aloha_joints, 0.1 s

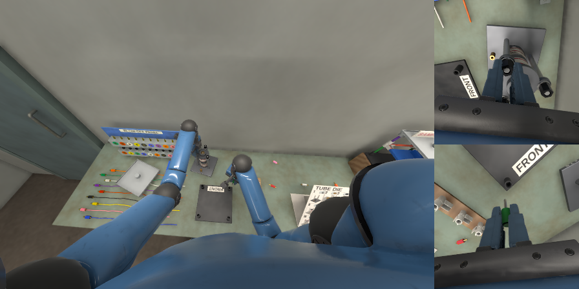R joints -11 -9 126 0 -112 58, 376 -157 175, 9 2 -100, 73 68 8, 13. L joints -20 32 70 0 -102 -106, 592 27 172, 0 0 -100, 81 -59 0, 16. Torso joints 785. Base. Camera 103 -15 901, 58 -11 -81, -19 -98 0
[-0.351, 0.565, 1.227, 0.003, -1.787, -1.845, 0.17, -0.199, -0.152, 2.202, 0.000, -1.955, 1.017, 0.13, 0.785, 0.000, 0.000, 0.000]

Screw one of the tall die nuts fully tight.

[-0.351, 0.564, 1.229, -0.004, -1.790, -2.248, 0.07, -0.201, -0.152, 2.202, -0.001, -1.956, 1.018, 0.00, 0.785, 0.000, 0.000, 0.000]
